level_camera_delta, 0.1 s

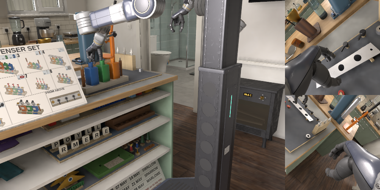R 219 101 1599, 0 100 0, -87 0 49, 34, tips 15 22 124, 24 72 126, 6 71 125, -10 40 66, -21 39 59. L -293 275 1481, 1 100 -1, 72 -1 -69, 61, tips 15 -9 124, 24 -85 126, 6 -85 125, -10 -40 66, -22 -39 60. Base. Camera 1247, -1 32 95, 100 3 0

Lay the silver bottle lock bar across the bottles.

R500500500500500500501t500500500i500500500m500500500r500500500l500500499 L491532509501501501500t500500500i500500500m500500500r500500499l500501500 B500500500
